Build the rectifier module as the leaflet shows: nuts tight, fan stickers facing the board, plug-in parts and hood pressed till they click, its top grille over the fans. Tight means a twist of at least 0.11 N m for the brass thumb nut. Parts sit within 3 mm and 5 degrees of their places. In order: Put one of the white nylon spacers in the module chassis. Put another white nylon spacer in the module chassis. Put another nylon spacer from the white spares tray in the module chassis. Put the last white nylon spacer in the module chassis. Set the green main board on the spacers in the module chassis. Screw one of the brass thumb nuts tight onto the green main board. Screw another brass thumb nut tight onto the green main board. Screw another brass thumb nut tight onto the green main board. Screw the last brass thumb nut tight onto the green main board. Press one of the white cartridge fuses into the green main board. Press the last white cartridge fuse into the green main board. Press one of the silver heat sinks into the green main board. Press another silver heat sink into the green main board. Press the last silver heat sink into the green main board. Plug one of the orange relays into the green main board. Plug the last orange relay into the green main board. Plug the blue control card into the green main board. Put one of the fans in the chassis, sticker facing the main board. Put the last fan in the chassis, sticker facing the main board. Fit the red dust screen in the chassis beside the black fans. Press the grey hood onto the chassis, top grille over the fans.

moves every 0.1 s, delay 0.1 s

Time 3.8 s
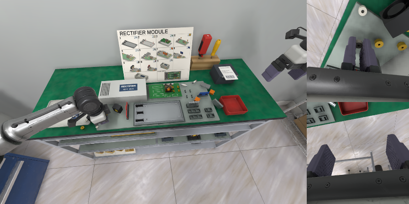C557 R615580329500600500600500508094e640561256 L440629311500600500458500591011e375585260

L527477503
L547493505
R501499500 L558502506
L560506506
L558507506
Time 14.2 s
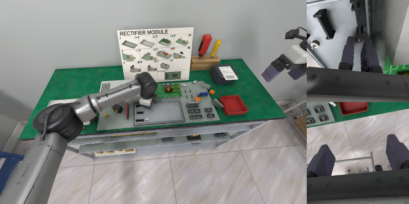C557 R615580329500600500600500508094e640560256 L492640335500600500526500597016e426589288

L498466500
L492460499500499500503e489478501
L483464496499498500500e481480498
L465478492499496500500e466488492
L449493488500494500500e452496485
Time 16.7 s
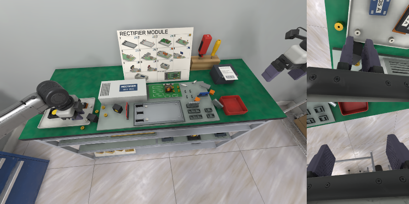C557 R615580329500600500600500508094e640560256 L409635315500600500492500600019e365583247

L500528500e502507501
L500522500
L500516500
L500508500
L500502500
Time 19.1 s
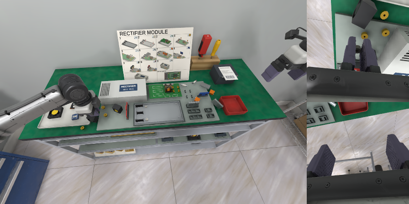C557 R615580329500600500600500508094e640560256 L441625317500600500492500600012e378581264

L560498502
L560498502
L560498502e543498529
L559497502
L559497502
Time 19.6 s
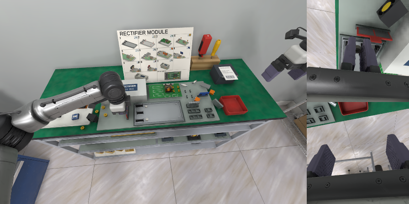C557 R615580329500600500600500508094e640560256 L474623318500600500492500600012e401581281

L560497502
L560497502
L560497502
L559498502
L559498502e557496508
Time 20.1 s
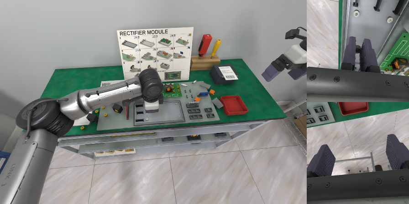C557 R615580329500600500600500508094e640560256 L507622319500600500492500600012e431582290

L559498502e557494504
L556501502e555496500
L540516501
L520531500
L506536500
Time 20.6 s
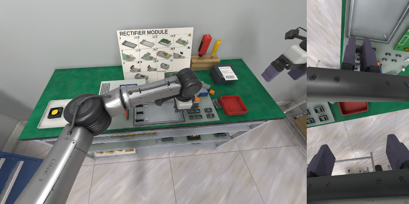C557 R615580329500600500600500508094e640560256 L531628319500600500492500600012e455583290

L500532501
L499519501
L500507500
hold
hold
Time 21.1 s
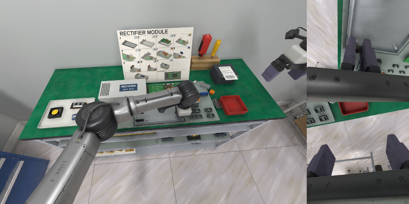C557 R615580329500600500600500508094e640560256 L532637319500600500492500600012e456588289

L499504500
L498509500
L498510500
L499508500
L500505500
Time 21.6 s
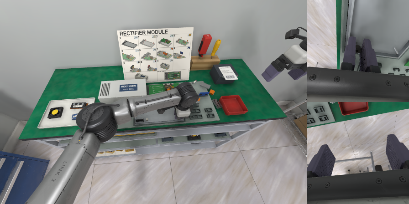C557 R615580329500600500600500508094e640560256 L531640319500600500492500600012e455590288

hold
hold
hold
L500500500500500500514
L500500500500500500504
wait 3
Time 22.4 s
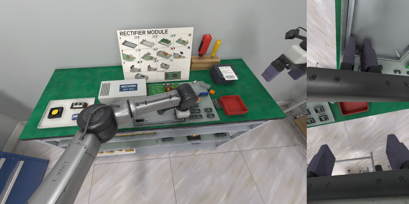C557 R615580329500600500600500508094e640560256 L531641319500600500492500600016e456591288

hold
L500490500
L500473500
L489466502500500499511e485480505
L471472505500500496500
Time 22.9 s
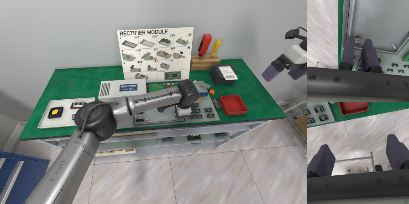C557 R615580329500600500600500508094e640561256 L528631320502600500492500600016e453586290

L455482507500499494500
L446489508500499493500
L444493508500500493500
L444494509501501492500
L443494509501500492500e443501486
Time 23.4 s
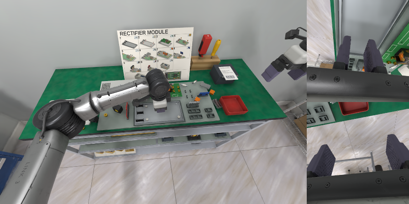C557 R615580329500600500600500508094e640561256 L499625324516599502491499600027e422586287

L443494508500500493500e446498483
L444493509500500493500
L444493509500500492500
L444493508500500492500
L444494508501500493500
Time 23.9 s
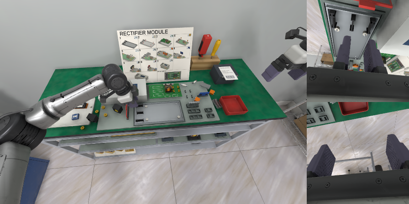C557 R615580329500600500600500508094e640560256 L467621329530595503491500600027e394587276

L444494509501500493500
L444493509500500492500
L444493509500500492500
L443493509501500493500e475497477
L443493508501500493500e479496480
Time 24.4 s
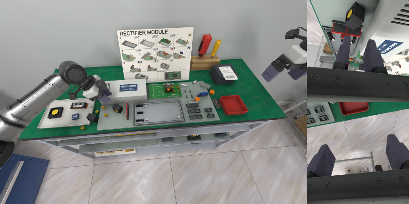C557 R615580329500600500600500508094e640560256 L436617334544590504491500600027e378587263

L444493508501500493500e483496483
L449499508500500493500
L457508507500500494500
L471521504500500496500
L488533502
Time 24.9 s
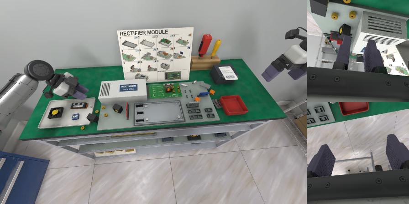C557 R615580329500600500600500508094e640560256 L414622337553585504492500600027e372588256

L499539501
L502536500
L500525500
L499511500
hold
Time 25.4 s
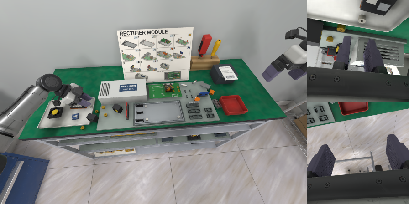C557 R615580329500600500600500508094e640560256 L414635337553585504492500600027e374595255

hold
L500500500
L500505500
L500514500
L501517500e502504501
L501514500
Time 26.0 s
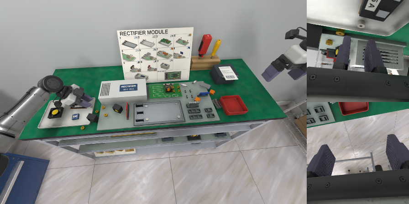C557 R615580329500600500600500508094e640560256 L414639337553585504492500600027e374597255

L500509500
L500509500
L500506500
hold
hold
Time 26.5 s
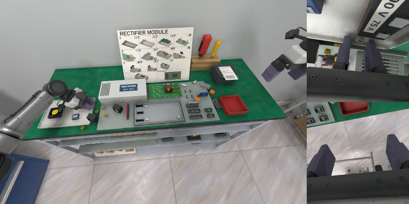C557 R615580329500600500600500508094e640560256 L414644337553585504492500600027e375598255

L500500500500500500473
hold
hold
hold
hold
hold
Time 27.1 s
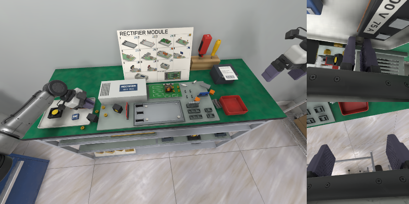C557 R615580329500600500600500508094e640560256 L414644337553585504492500600012e375598255

hold
hold
L500481500
L500463500
L499455501
L499456500500500500500
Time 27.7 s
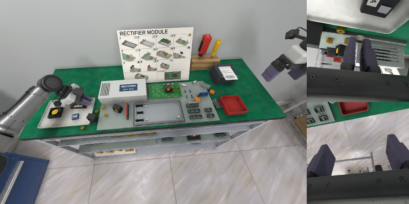C557 R615580329500600500600500508094e640560256 L414631337553585504492500600012e373593255

L500456500e496480502
L505460500500499500500e497480503
L522472501500496500500
L541486502500493501500
L555499502499492501500
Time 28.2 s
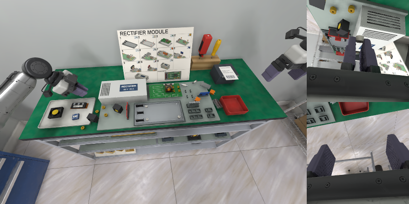C557 R615580329500600500600500508094e640560256 L426613338551586508484500599012e373586258

L560506502499491501500
L561509502500490501500
L560508502500490501500e521504519
L560508502500490500500e523502520
L560508503501490500500e527502522
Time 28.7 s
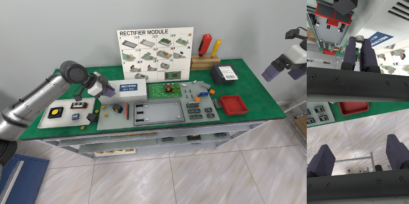C557 R615580329500600500600500508094e640560256 L460618339547586517466500594012e384589268

L560509502500490500500
L560508502500489500500
L560508502501489500500
L560507502501490500500
L560507502500490500500
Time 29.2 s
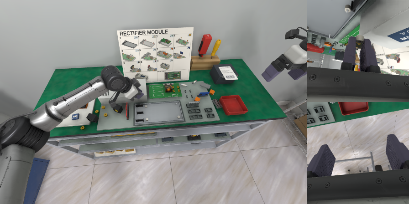C557 R615580329500600500600500508094e640560256 L493622340543586526448500585012e404591280

L560508502500490499500
L560508502501490499500e549503515
L559508502501490499500e551500513
L559509502501490499500e552501509
L555511502502491499500
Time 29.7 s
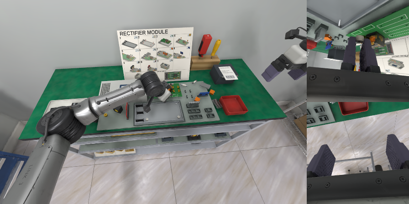C557 R615580329500600500600500508094e640560256 L523627341539586534434500575012e432593288

L538519501501493499500
L519526501
L505519501
L500506500501500500500
hold
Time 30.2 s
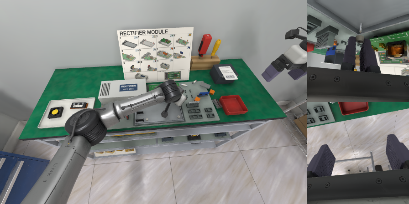C557 R615580329500600500600500508094e640560256 L534635341538585538430500571012e443597287

hold
L500505501
L500509501
L500509501
L500507500
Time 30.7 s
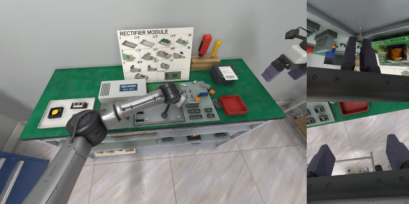C557 R615580329500600500600500508094e640560256 L534638342537585537430500571011e444599287

hold
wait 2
L500500500500500500514
L500500500500500500505
hold
hold
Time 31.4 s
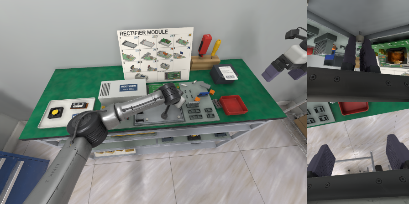C557 R615580329500600500600500508094e640560256 L534639342538585538430500571022e444599287

L500492501501501501500
L499479503502505503500
L497473506505513508530
L494480511509524516500
L493488515511532522500
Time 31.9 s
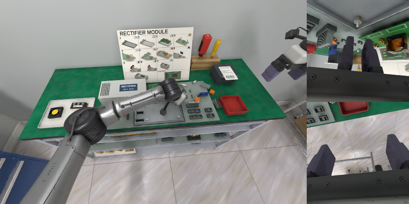C557 R615580329500600500600500508094e640560256 L533631344535586537441489580016e444592289

L493492516512535524500e512473505
L493494515511537523500e512476504
L492494515509537523500
L491494516508537524500
L492494516507538524500
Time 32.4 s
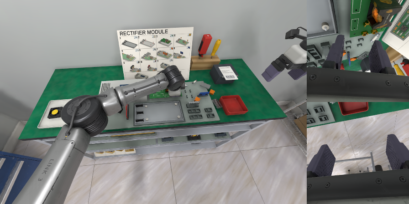C557 R615580329500600500600500508094e640560256 L528626353519591536523460589055e452580290

L493495516506538523500
L493495515505538523500
L492494515503539523500
L492494516502539523500
L492499515501537522500
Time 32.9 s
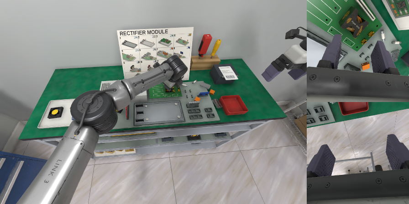C557 R615580329500600500600500508094e640560256 L524623361506594534584477549055e463575289

L494505513500533519500
L495507509499524514500
L498504504500511507500
hold
hold
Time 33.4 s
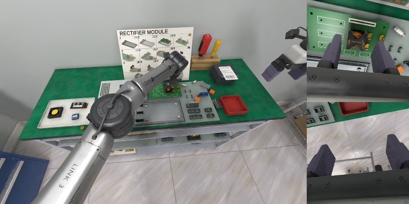C557 R615580329500600500600500508094e640560256 L522625366497594534600501509055e472576287

L499512500500501500500
L499522500
L499522500
L500517500
L500515500
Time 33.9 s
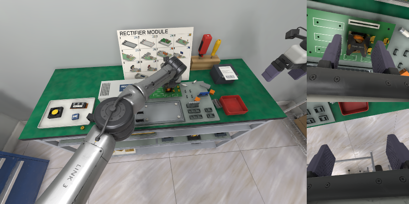C557 R615580329500600500600500508094e640560256 L521633366497594534600501508055e474581286

L500513500
L500508500
hold
hold
L500500500500501500460
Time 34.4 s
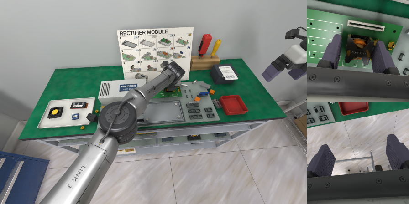C557 R615580329500600500600500508094e640560256 L521637366497594534600501508055e475583285

L500500500500500500460
L500500500500500500460
hold
hold
L500500500500500500460
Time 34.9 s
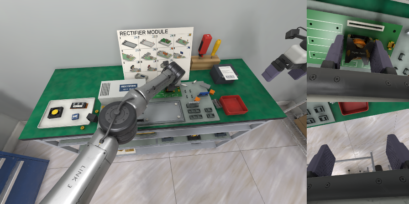C557 R615580329500600500600500508094e640560256 L521637366497594534600501507040e475583285

L500500500500500500460
hold
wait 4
L500483500e494487503
L500466500e489477505
L499458500
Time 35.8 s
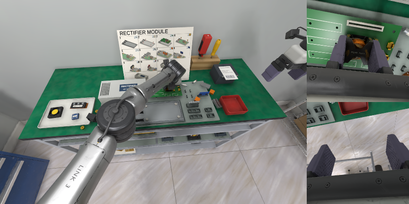C557 R615580329500600500600500508094e640560256 L521628366497594534600501507040e472578286

L499461497
L498472485
L496485473
L494492465500499500500
L493496456e459488505
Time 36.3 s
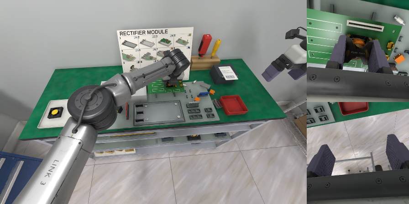C557 R615580329500600500600500508094e640560256 L520617353497594535600500508040e456569291

L493498449e461488503
L492501447e466491501
L492507452e474497500
L495520469499499500500
L498532486
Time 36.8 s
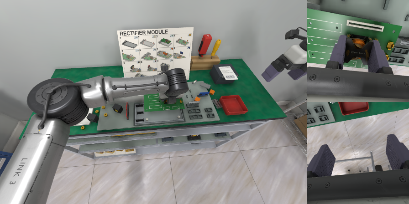C557 R615580329500600500600500508094e640560256 L516621331497594534600500509040e440566291

L501534495
L501528499
L500515500
L500504500
L500500500
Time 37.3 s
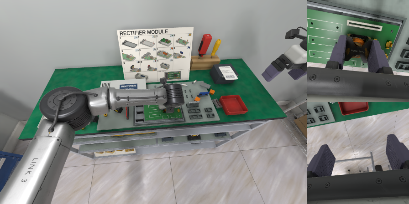C557 R615580329500600500600500508094e640560256 L516633330497594534600500509040e441573291

hold
hold
L500501502502500500500
L499502503
L498502500501501500500
L498501499
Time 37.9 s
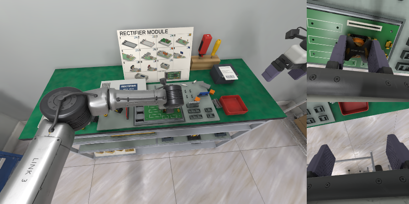C557 R615580329500600500600500508094e640560256 L516634330497593536600500508040e440574291

L500500498
L502500498
L503500500
L503500501500500500500
L500500502
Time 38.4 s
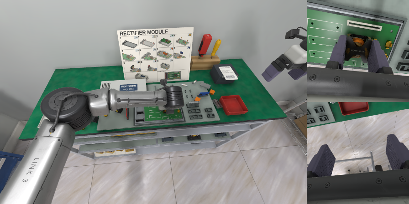C557 R615580329500600500600500508094e640560256 L516634330497593536600500508040e441574291

L499501502
L499503501
L500504499
hold
L500502499
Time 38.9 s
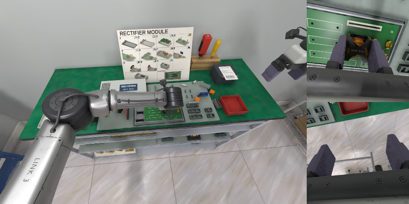C557 R615580329500600500600500508094e640560256 L516635330497593537600500508040e441575291

hold
hold
L500502500499500500515
L500502500499500500511
hold
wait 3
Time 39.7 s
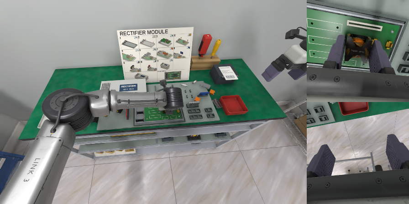C557 R615580329500600500600500508094e640560256 L516636330497593536600500508051e441575291

L500497500
L500489500
L497479500500498499500
L489472499499493497500
Re500499500 L476472498497485495481e476484498
